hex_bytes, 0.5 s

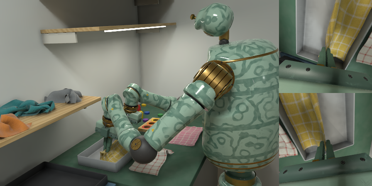R -90 510 1271, -20 97 10, -88 -22 42, 7. L -168 513 1110, -20 98 10, 88 22 -42, 2. Base. Camera 579, -1 24 97, 100 5 0

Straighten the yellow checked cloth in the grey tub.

7FE73B53870F8087FEEFF7FE8CB5238E380B7FDFFF800800800
